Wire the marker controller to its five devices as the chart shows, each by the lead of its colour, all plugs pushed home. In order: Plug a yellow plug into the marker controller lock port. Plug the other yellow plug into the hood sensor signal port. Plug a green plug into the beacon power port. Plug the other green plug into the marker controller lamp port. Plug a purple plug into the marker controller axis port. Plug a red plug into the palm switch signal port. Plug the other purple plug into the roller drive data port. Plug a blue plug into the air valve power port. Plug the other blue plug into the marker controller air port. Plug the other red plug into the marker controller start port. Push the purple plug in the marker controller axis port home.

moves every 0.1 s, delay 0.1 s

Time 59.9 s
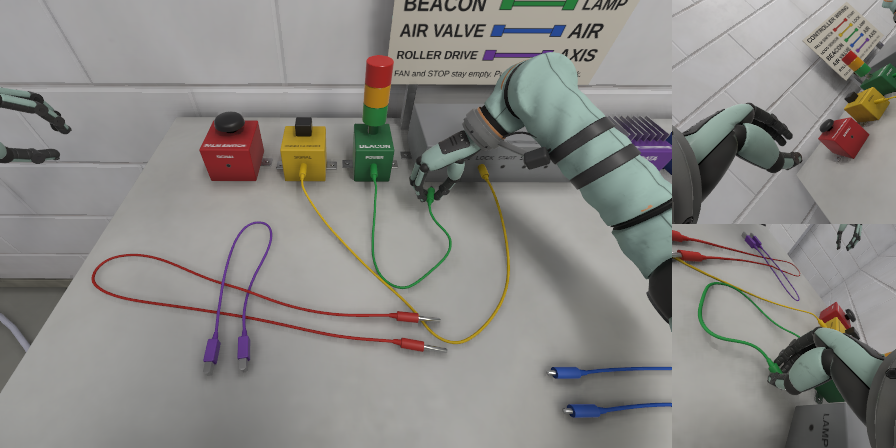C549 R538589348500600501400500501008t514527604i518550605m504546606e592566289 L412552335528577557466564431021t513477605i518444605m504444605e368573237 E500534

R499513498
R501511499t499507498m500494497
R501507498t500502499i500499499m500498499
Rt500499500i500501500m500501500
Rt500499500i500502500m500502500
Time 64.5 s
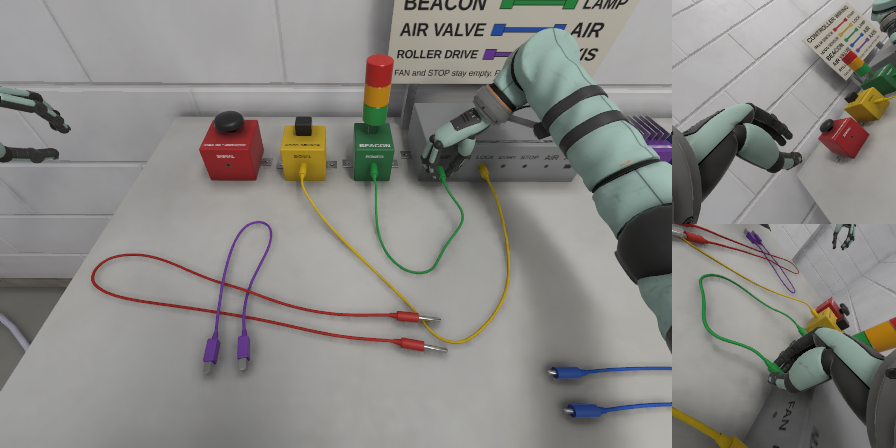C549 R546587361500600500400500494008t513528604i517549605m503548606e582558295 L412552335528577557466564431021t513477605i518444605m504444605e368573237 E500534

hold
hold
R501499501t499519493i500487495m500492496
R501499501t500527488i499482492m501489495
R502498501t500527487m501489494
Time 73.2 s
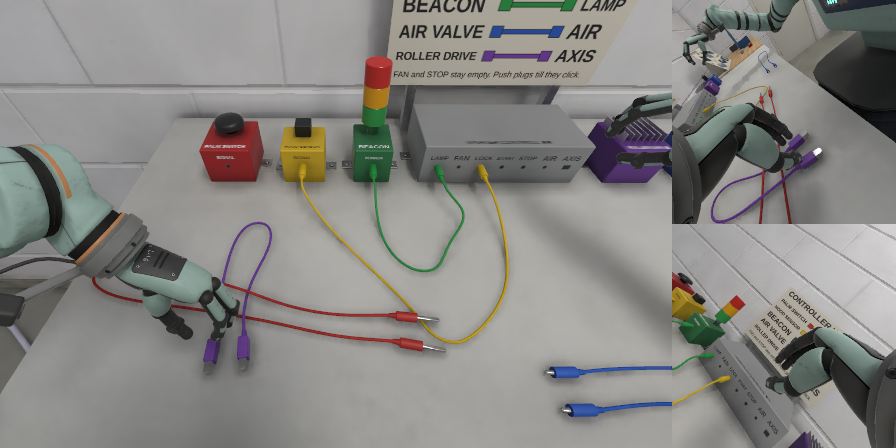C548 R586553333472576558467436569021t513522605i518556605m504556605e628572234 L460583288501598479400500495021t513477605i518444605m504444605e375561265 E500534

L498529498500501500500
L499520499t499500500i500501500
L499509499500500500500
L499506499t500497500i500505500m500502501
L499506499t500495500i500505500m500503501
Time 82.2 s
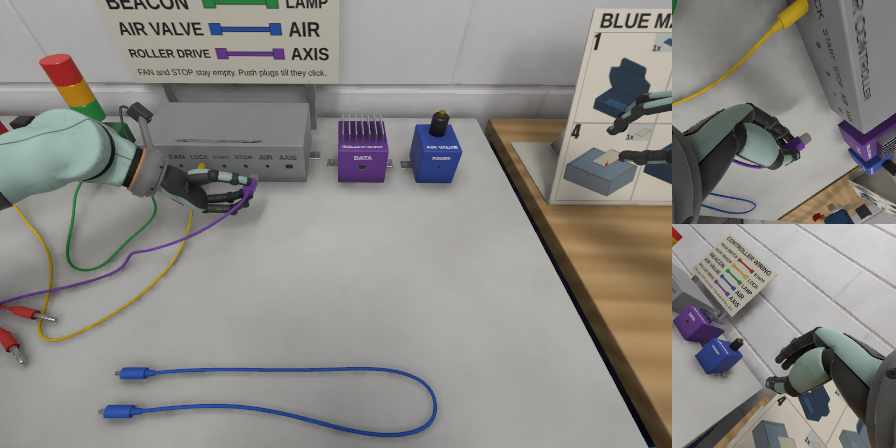C549 R587552333472576558467436569021t513522605i518556605m504556605e628572233 L464579342598507521507400500008t513472604i518451605m504452603e379542273 E500534

L529511515t500489497
L520513517t501488496i499508497m500505497
L510514518t501486496i499509497
L502513517t501485495m500506497
L499508515
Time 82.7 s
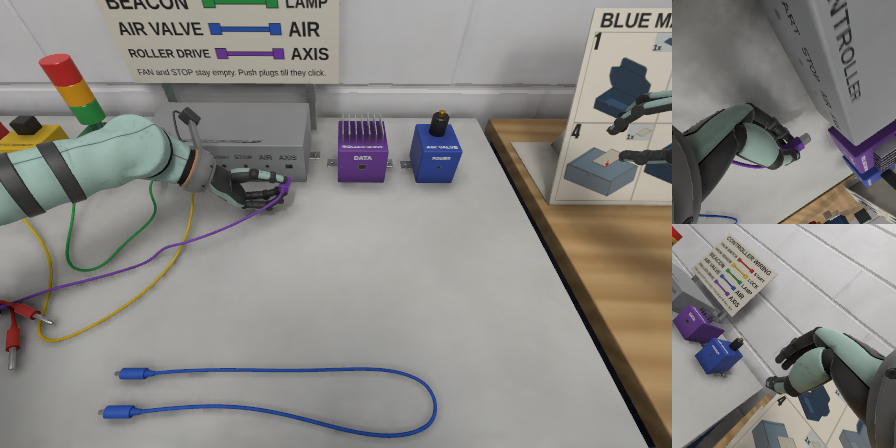C549 R586552333472576558467436569021t513522605i518556605m504556605e628572233 L475587351598507520507400500008t513472605i517452605m504452603e389548283 E500534

L499503513
L500500508
Lt501488496i500508497m500505498
Lt501489497i500507498m500504499
Lt501490497i500506498
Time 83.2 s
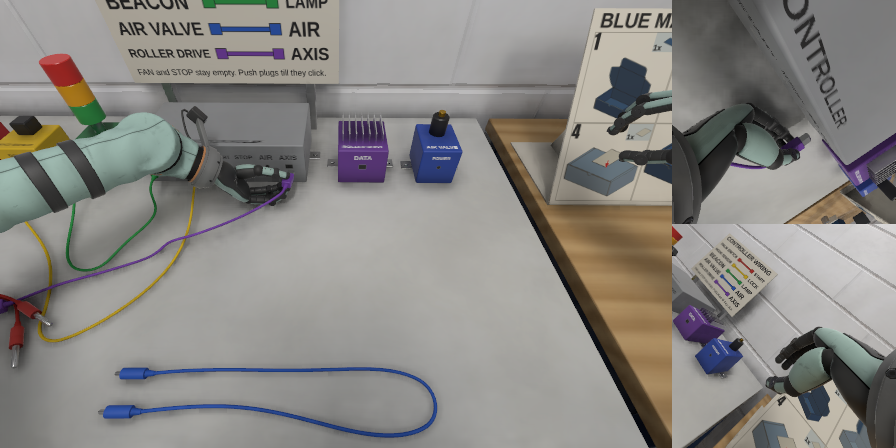C549 R586552333472576558467436569021t513522605i518556605m504556605e628572233 L475589356598507520507400500008t513472605i517452605m504452603e392551286 E500534

hold
hold
hold
L499499500503494500500
L499499501506489500500
L499498502505492500500
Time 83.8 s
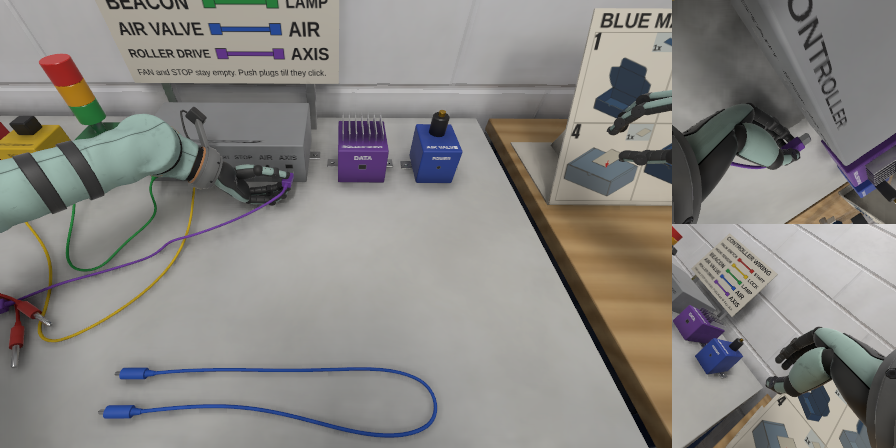C549 R586552333472576558467436569021t513522605i518556605m504556605e628572233 L475589356597506524507400499008t513473605i517451606m503452604e392550285 E500534

L499498503t500489497m500504498
Lt500490497m500503498
hold
hold
hold
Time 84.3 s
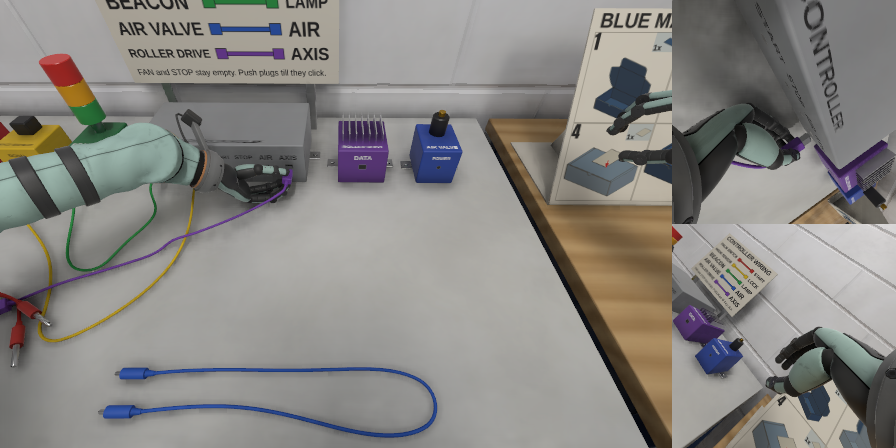C549 R586552333472576558467436569021t513522605i518556605m504556605e628572233 L475589358595505531507400495008t513473605i517451606m503452603e391549285 E500534

L499499500
L499500501
L500500501499500500500
L500500501t500488496i500507497m501504498
L500500501t501486496i500508497
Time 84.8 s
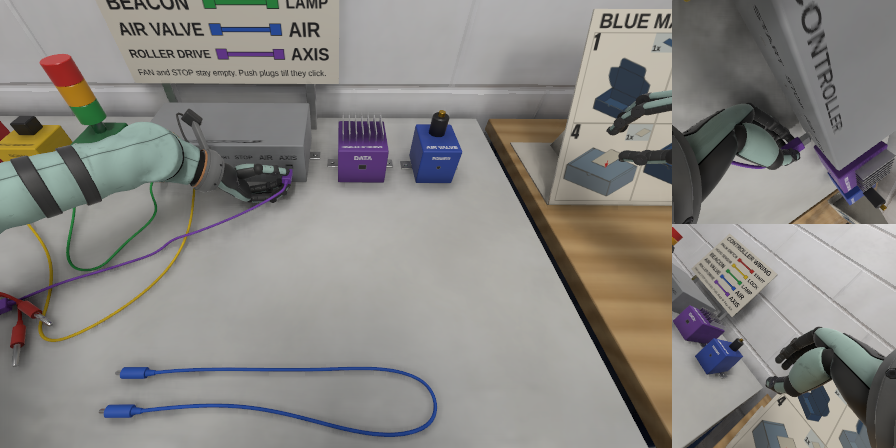C549 R586552333472576558467436569021t513522605i518556605m504556605e628572233 L475589359595505531507400495008t513473605i517452606m503452603e391550285 E500534

L499500501t501484495i500509497m501505498
L499500503i499508497
L500500504
hold
hold
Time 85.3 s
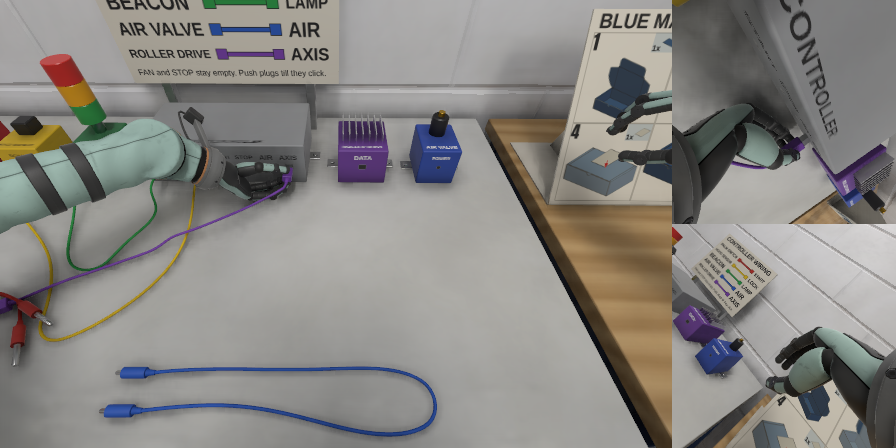C549 R586552333472576558467436569021t513522605i518556605m504556605e628572233 L475589360595506531508400496008t513473605i517452605m504453603e392550286 E500534

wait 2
L499499502t502476490i500514494m500507496
Lt504469485i500518491m500509494
L500499502i499519491
L500499503t504469485i500520491m500511494
L500498504i500519491
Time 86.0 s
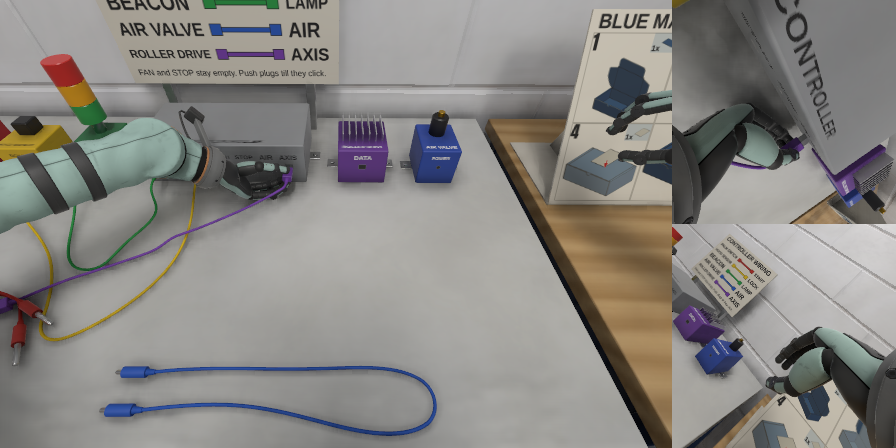C549 R586552333472576558467435569021t513522605i518556605m504556605e628572234 L475589361595506531508400496007t512472604i516452605m504453603e393550287 E500534

L500498506
L500497508
L500497509501499499500
L500496511t507467483i498521489m502507497
L500496512
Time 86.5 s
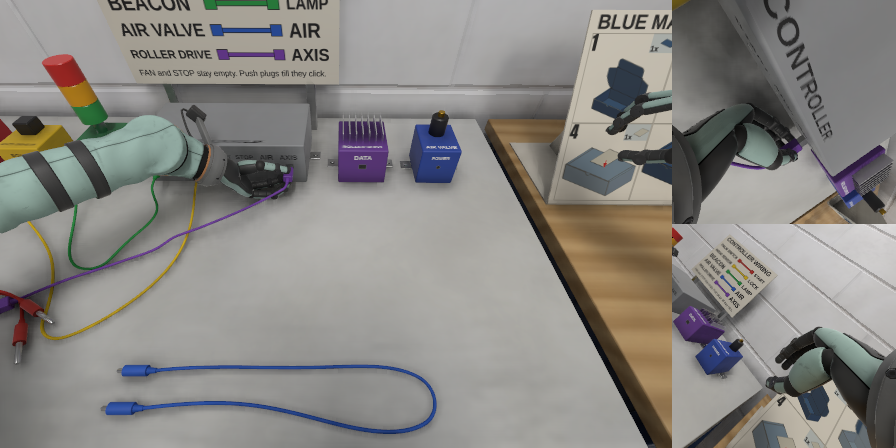C548 R586552334472576558467435569021t513522605i518556605m504556605e628572235 L475589362595506530508400497007t509472604i518452605m502452603e394551288 E500534

hold
L501497507t509470484i498523488m501510495
hold
hold
hold
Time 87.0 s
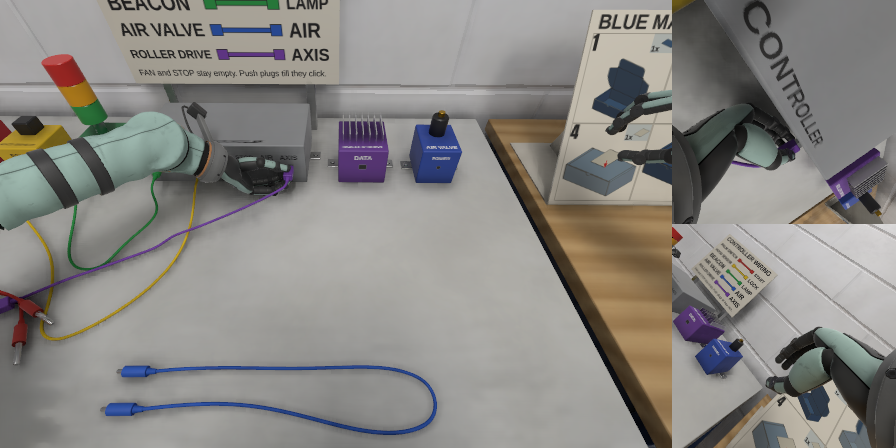C549 R587552333472576558467435569021t513522605i518556605m504556605e628572234 L475589364595506530508400497006t507469603i518450606m502450605e395551288 E500534

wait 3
L501497503t507477490i498518493m501508497
L501497502t502492498i499506498m501503499
L501497501t500501500i501500500m500499500
L501497500t500501500i501499500
L501498498499503500500t501502500i501499500m500498500
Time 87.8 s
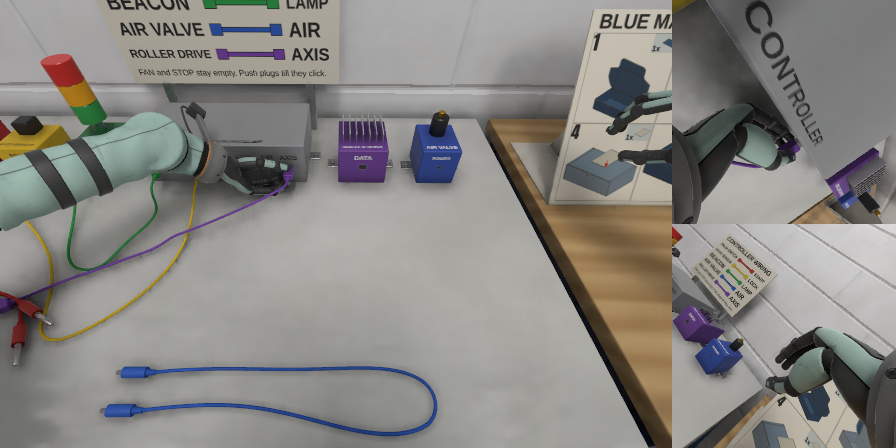C549 R587552333472576558467436569021t513522605i518556605m504556605e628572234 L475588364595506531507400496010t507471604i518448606m502449605e395551288 E500534

L501499496498506500500t501502500i500499500m500498500
L501500495497507499500t500503499i500497499m500496499
L500500495497507499500
Lt500501500m499494500
hold
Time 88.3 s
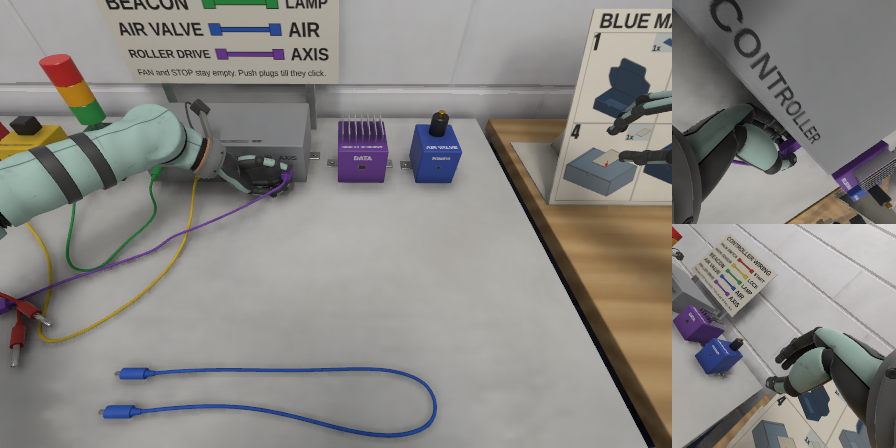C549 R586552333472576558467436569021t513522605i518556605m504556605e628572233 L475588362598507521507400500015t507474603i518445605m503449604e396552288 E500534

L499501498500500500500m498494501
Lt505500501i499503500m500496501
Lt505497501i499505500m501497501
hold
Lt502496500i500505500
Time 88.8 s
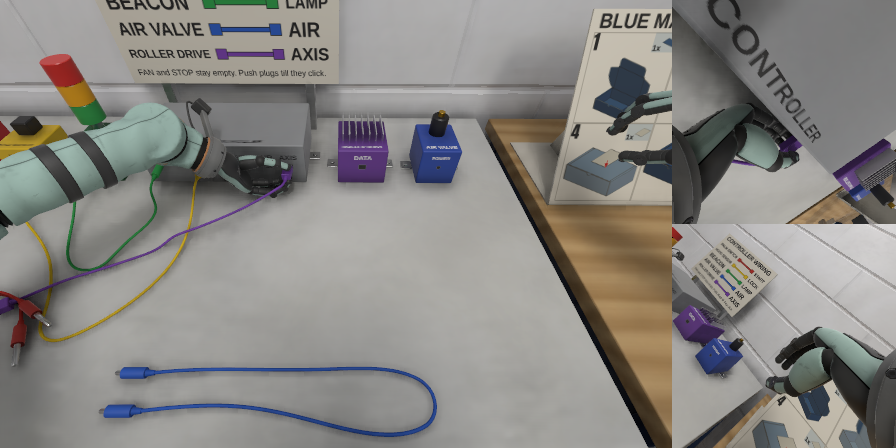C549 R586552333472576558467436569021t513522605i518556605m504556605e628572233 L475588362598507520508400500013t511473604i518448605m503448604e396552289 E500534

Lt501496500i500501500m500497501
Lt501495498i500505498m500500501
Lt502483494i499512495m500504499
Lt504473487i499520491m500508496
Lt505470484i499521490m500509495
L499499499t505470484
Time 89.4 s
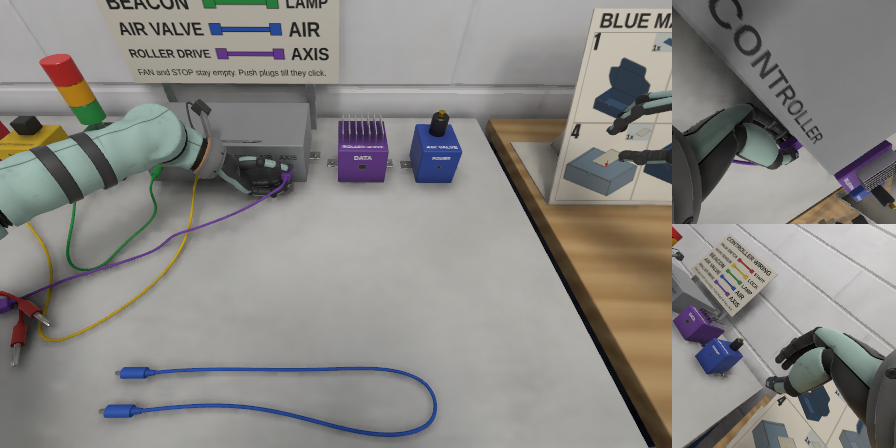C549 R586552333472576558467436569021t513522605i518556605m504556605e628572233 L475589362598507520508400500007t512470604i516450605m503450604e396552289 E500534

L499499499
L499498500t505471485m501509496
L499498501
L499497503
L499497505
L499497507
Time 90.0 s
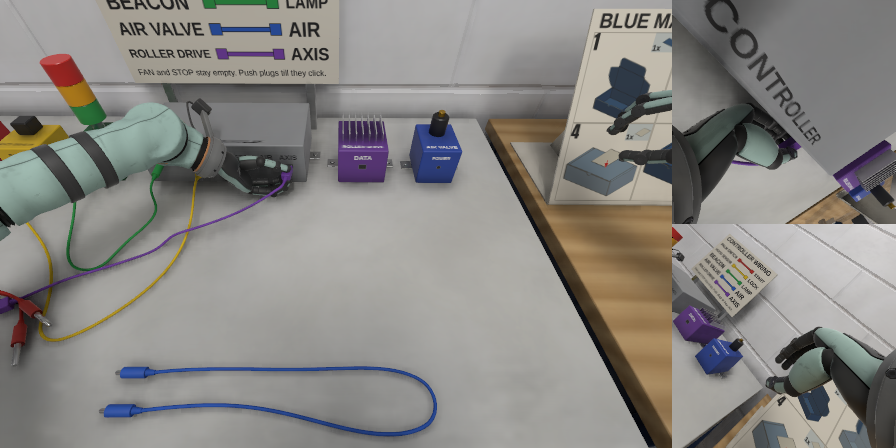C549 R586552333472576558467435569021t513522605i518556605m504556605e628572233 L475589362598507520507400500007t511469604i517450605m503450604e397552289 E500534

L499497509
hold
hold
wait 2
L499497504t504485494i500511496m501505498
L499496503t501500500i500501500m500501500
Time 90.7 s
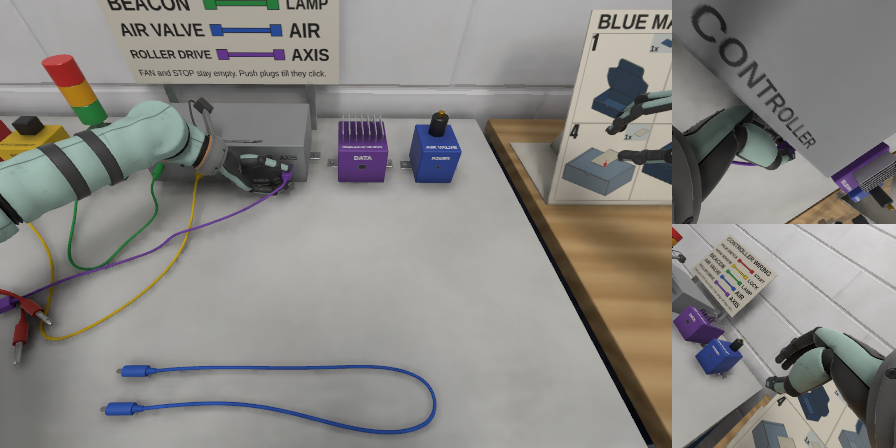C549 R586552334472576558467435569021t513522605i518556605m504556605e628572234 L475589364598507520507400501007t508469603i516450605m503449605e398553291 E500534

L499497502t500501500i500499500m500499500
L500497500t501502500i500499500m500499500
L500498496t501502500i500499500m500498500
L499499494i500498500m500497500
L499500494i500499499m500497499
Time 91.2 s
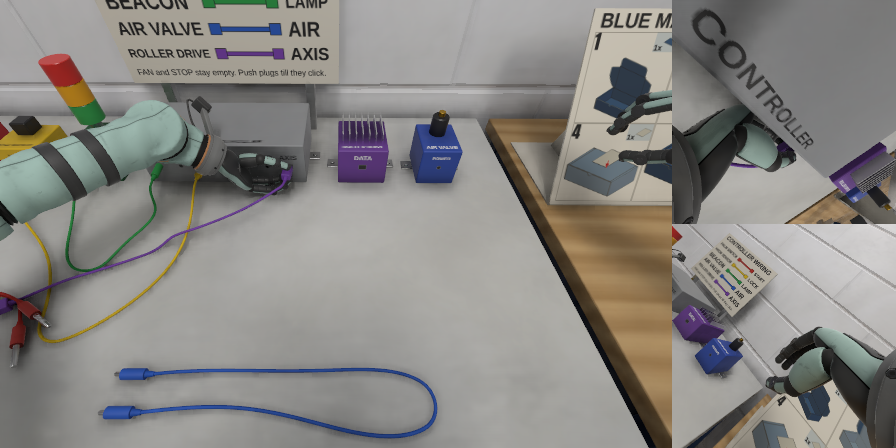C549 R586552333472576558467436569021t513522605i518556605m504556605e628572233 L475588363598507521507400500012t508472603i516447606m503447605e397552289 E500534

L499500494
Li500501500
L498501498m499496500
Lt505500501i502501500m500496501
Lt505497501i502505500m500497501
hold
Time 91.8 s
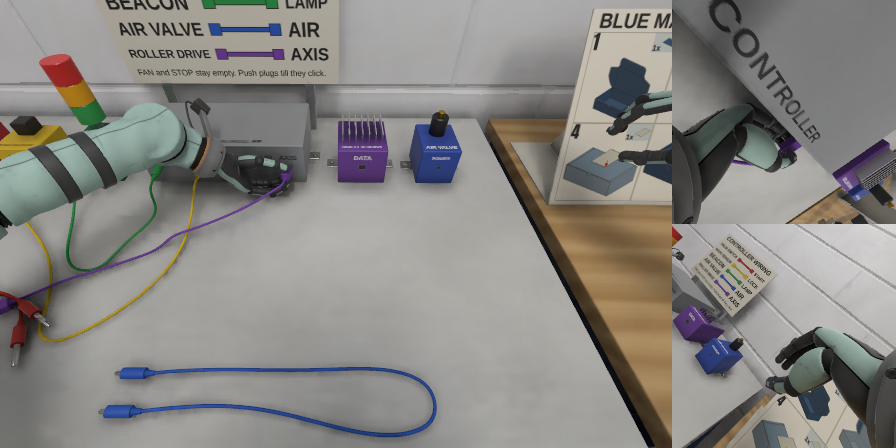C549 R586552333472576558467436569021t513522605i518556605m504556605e628572233 L475588362598507520507400500012t509473604i516447605m503448604e396552289 E500534

Lt501496500i500499500m500497501
Lt501494498i500504498m500500501
Lt502482493i499512495m500504499
Lt504472486i499520491m500508496
Lt505471484i499520491m500509495
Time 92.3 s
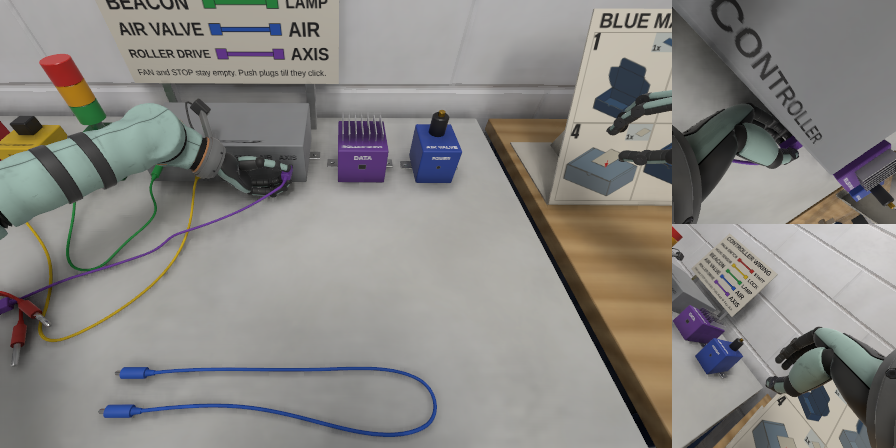C549 R586552333472576558467436569021t513522605i518556605m504556605e628572233 L475588362598507520507400500008t512470604i518449605m504449605e396552289 E500534

Lt505470484i498521491m500510495
L499499499
L499499499
L499498500
L500498501
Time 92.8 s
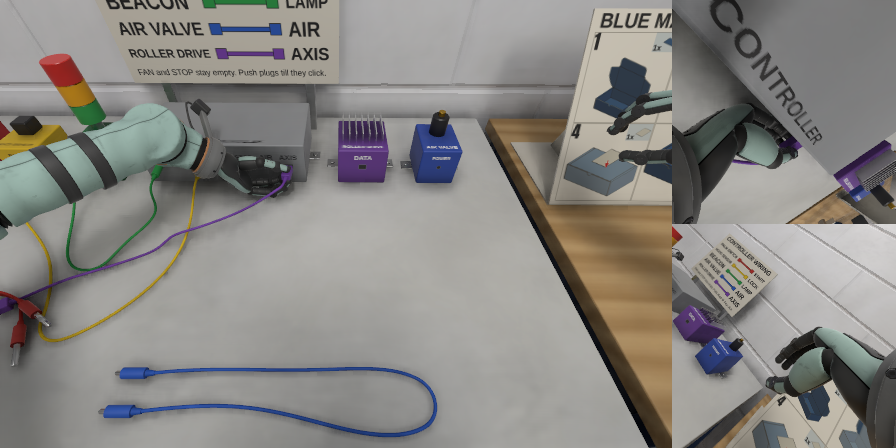C549 R586552333472576558467436569021t513522605i518556605m504556605e628572233 L475589362598507520507400500007t512469604i518450605m503450604e396552288 E500534

L500498503
L500497505
L500497507
L500497509
hold
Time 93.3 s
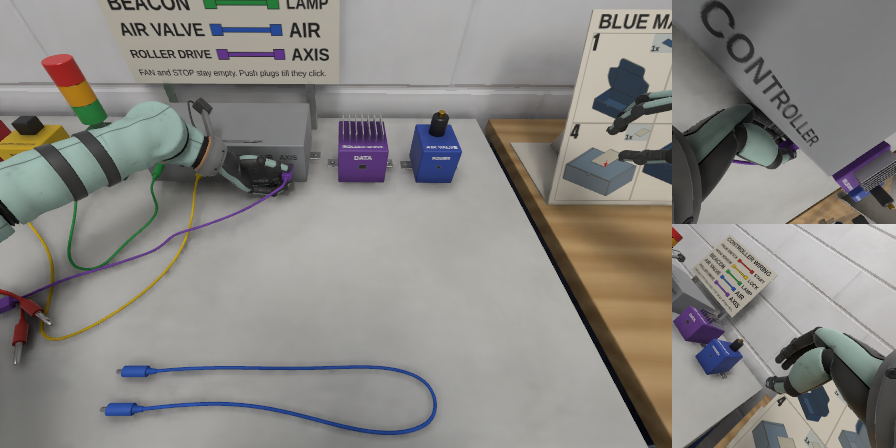C549 R586552333472576558467435569021t513522605i518556605m504556605e628572234 L475589363598508520508400501007t509469603i518450605m502449604e398553290 E500534

hold
L499497504
hold
L499497504
L499497505
hold
L500497506
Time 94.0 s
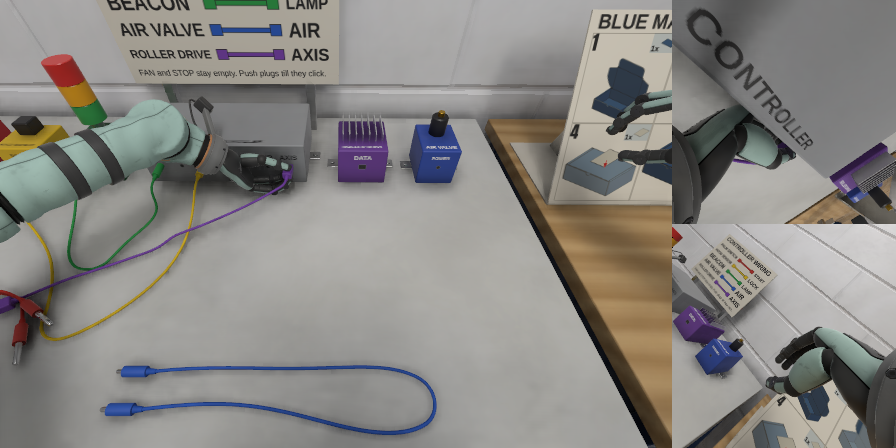C549 R586552333472576558467435569021t513522605i518556605m504556605e628572234 L475589364598507520507400501007t509468603i518450605m502449605e399553291 E500534

hold
hold
hold
L499498504t504485494i499511496m501505498
L499498503t501500500i500501500m500501500
L499499502t500501500i500499500m500499500
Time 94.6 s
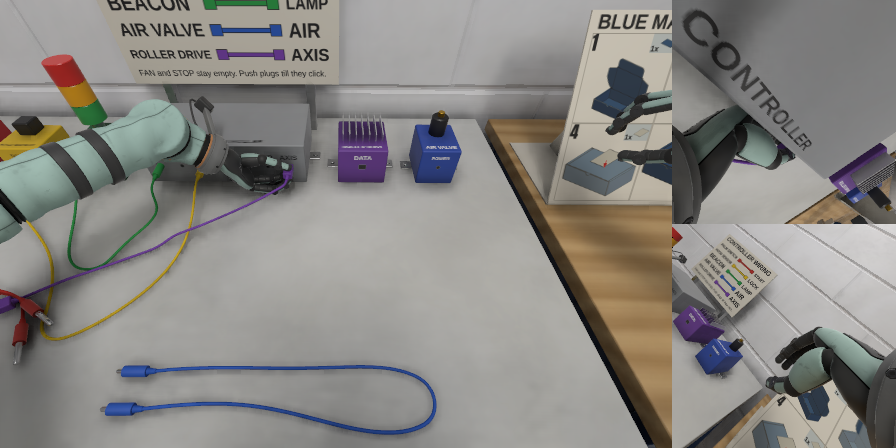C549 R586552334472576558467435569021t513522605i518556605m504556605e628572234 L475589365598507520507400501007t508469603i518449605m502448605e399553291 E500534

L499500500t501501500i500498500m500498500
Lt501501500i500498500m500497500
Lt501502500i500497500m500496500
L499500499t503506500i500495500m500492500
Lt504506501m501491500
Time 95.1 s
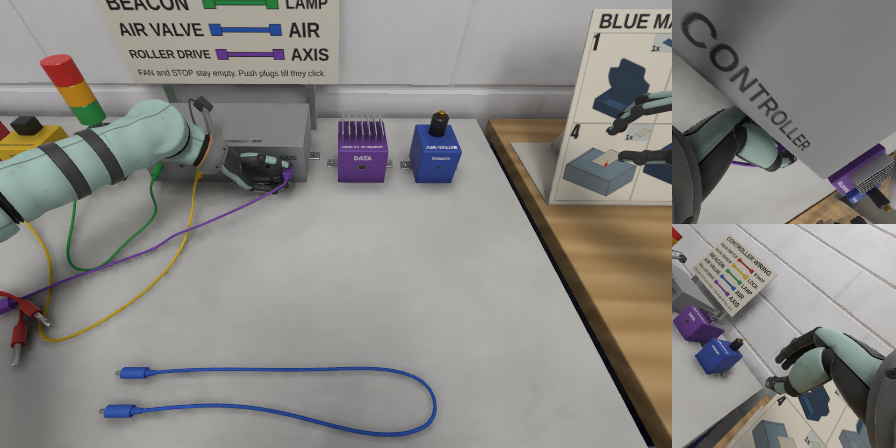C549 R586552333472576558467436569021t513522605i518556605m504556605e628572234 L475588364598507520507400500013t508473604i518446606m502448605e398553290 E500534

Lt503504501i500496500m501490501
R499500499499502499500 L496501499t502501501i500499500m501490501
R497507497493510497500 L487500497i500501500m501489501
R495514494488517496500 L479497495t501500500
R494516492486520496500 L482487491m501490501
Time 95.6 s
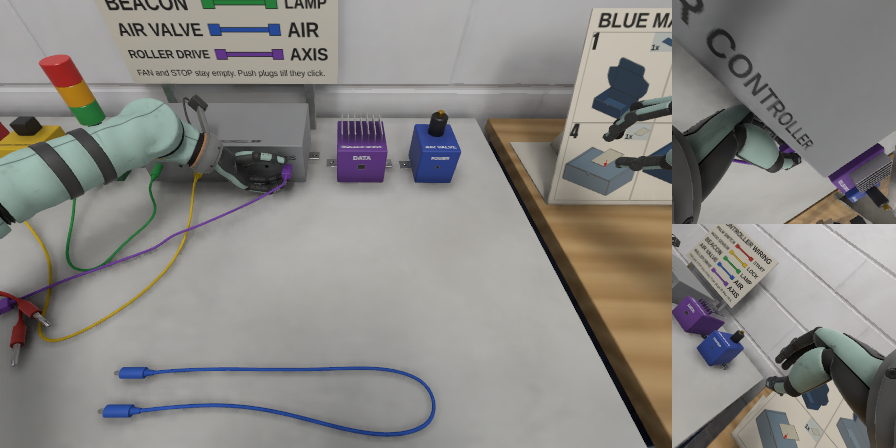C549 R586555332480581555473442577021t513522605i518556605m504556605e628569232 L472588364598507521508400500021t512477605i518443606m504443605e397552289 E500534

R495516492485521496500e505469507 L490477486500502500500m501492500
R497516492485521497500 L493472475500505503500m500501500
R498516492485521499500 L491474469500509507500m499508500e486476489
R497516491485521501500 L486479476499515512500m499509500
R498517492485521502500e495470522 L482483486499520516500
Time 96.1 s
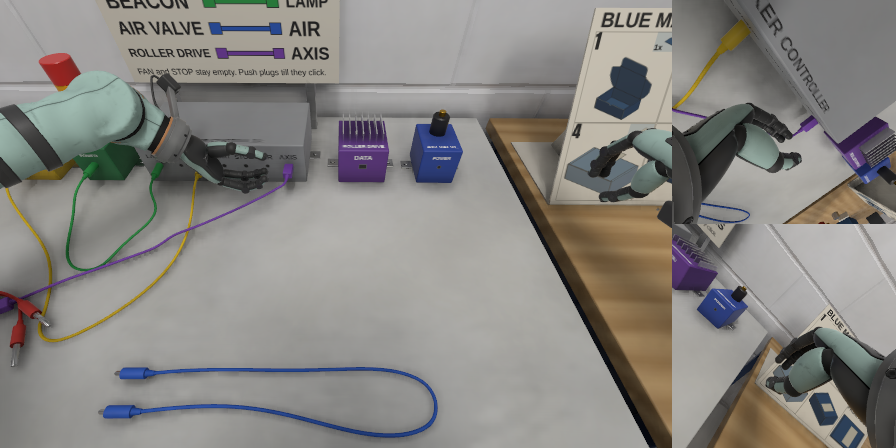C549 R585566328502594533505467594021t513522605i518556605m504556605e632551235 L466577352598515511515401499023t512477605i518444606m504440605e389544283 E500534

R500518493485521503500e493487526 L481487493500522517500
R500518493485521504500e491501530 L481488496501523518500
R499518493485521505500 L481488496503523518500
R499515493487519505500 L482487496505522518500
R499507495493511503500 L482487495506522517500
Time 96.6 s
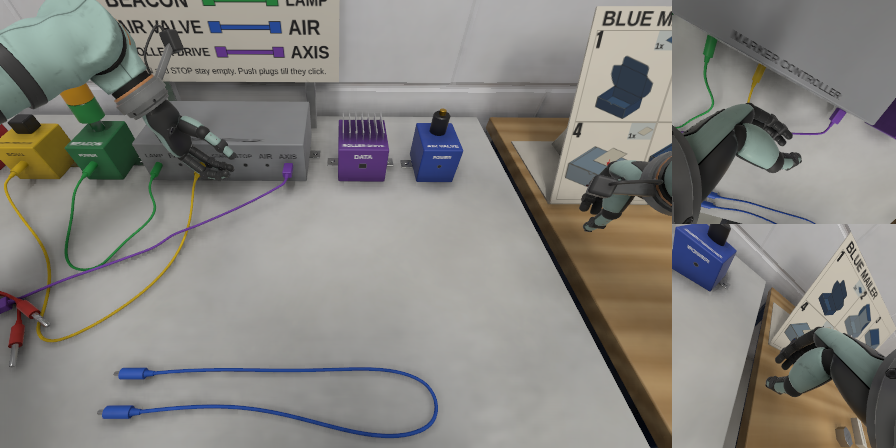C549 R585577323502600505544495589021t513522605i518556605m504556605e628543247 L455571348585545474543411485021t512477605i518444606m503444605e395534286 E500534

L482487494507522517500
L482488494509522516500
L482488494510522515500
L482489494511522514500
R499499499 L482489493512522513500
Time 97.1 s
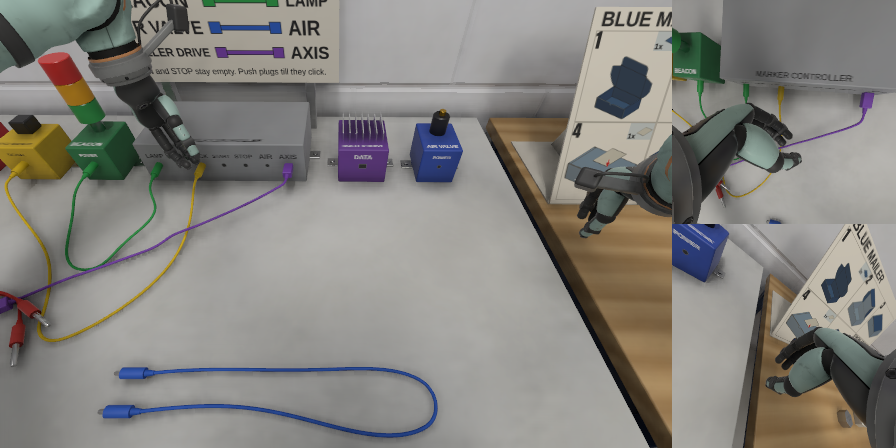C549 R585578322501600501550499587021t513522605i518556605m504556605e627544250 L445566345553573456554431451021t512477605i518444606m503444605e398527287 E500534

L483489493513522512500
L482489492514522511500
L482489492515521509500
L482489492515521508500
L481489492516521507500
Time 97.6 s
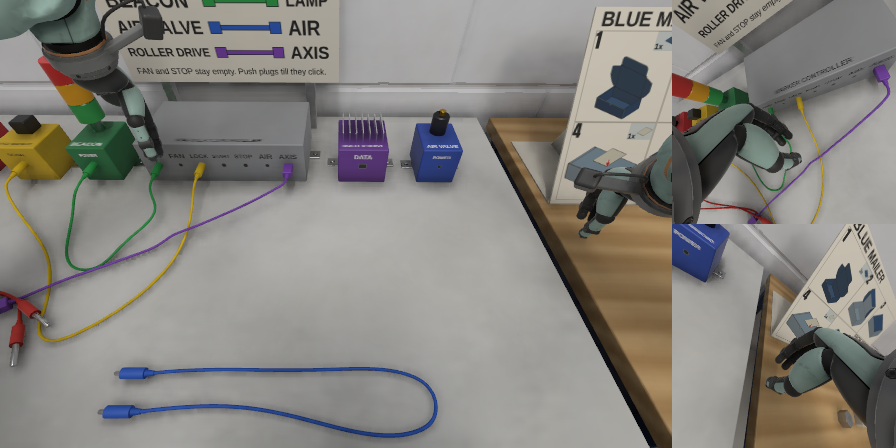C549 R585578322500600501550499587021t513522605i518556605m504556605e627544250 L434561342518591464537459417021t512477605i518444606m503444605e390525281 E500534

L481490491516521505500
L481490491517521504500
L480490491517521503500
L479490491517521501500
L480491491517521499500
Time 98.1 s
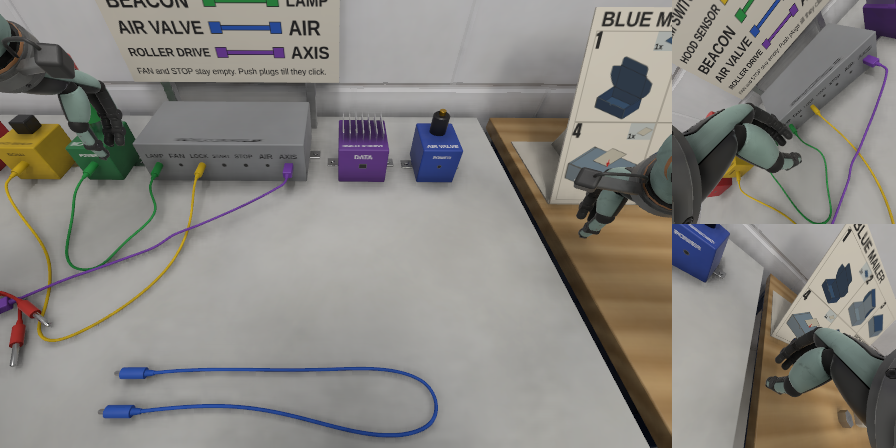C549 R585578322500600501550499587021t513522605i518556605m504556605e628544250 L423557339501600492502492400021t512477605i518444606m503444605e376529266 E500534

L479492491517522498500
L479491491516522496500
L479491491516522494500
L481491492515519494500
L487494496509511496500
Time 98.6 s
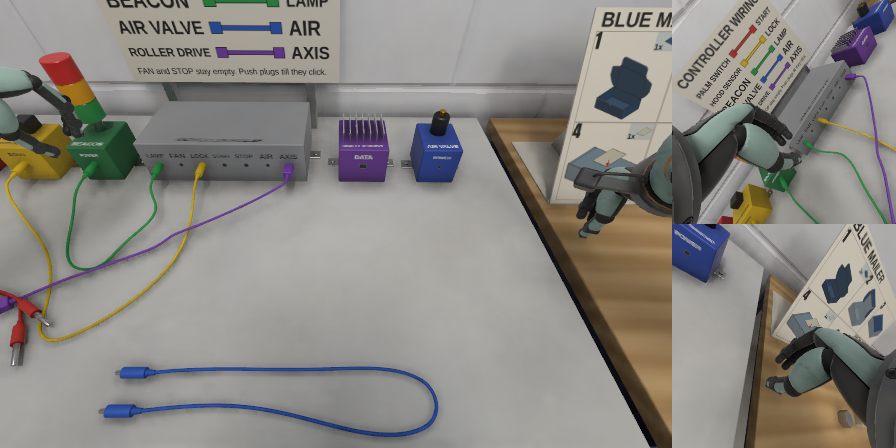C549 R585578323501600501550499587021t513522605i518556605m504556605e628544251 L412552335509597522462524411021t512477605i518444606m503444605e368524241 E500534

L495497499503503498500
hold
L501499499500500500500
hold
hold
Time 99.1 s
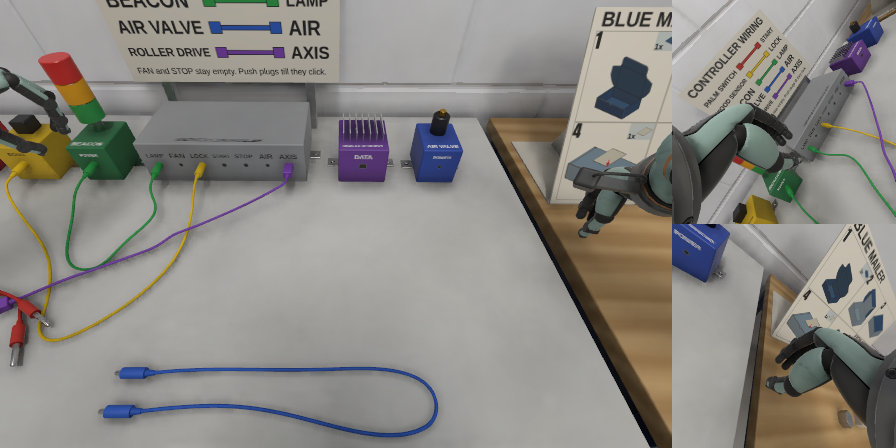C549 R585578323501600501550499587021t513522605i518556605m504556605e628544251 L410552335513596527458530414021t512477605i518444606m503444605e368521235 E500534

L500498498
hold
hold
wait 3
Le499503503
Le497512504
